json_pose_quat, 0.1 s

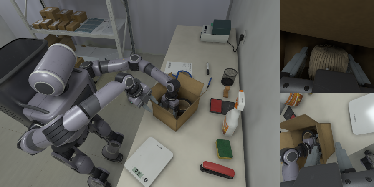R 516 60 274, 43 21 -88, -42 -82 -40, 38. L 561 201 35, -11 -22 -97, -90 45 0, 86. Camera 691 -423 915, -29 62 -73, 94 31 -11
{"right": {"position": [0.516, 0.060, 0.274], "rotation": [0.161, -0.935, 0.255, -0.186], "gripper": 0.038}, "left": {"position": [0.561, 0.201, 0.035], "rotation": [0.104, 0.522, -0.844, 0.066], "gripper": 0.086}}

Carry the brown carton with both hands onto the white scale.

{}
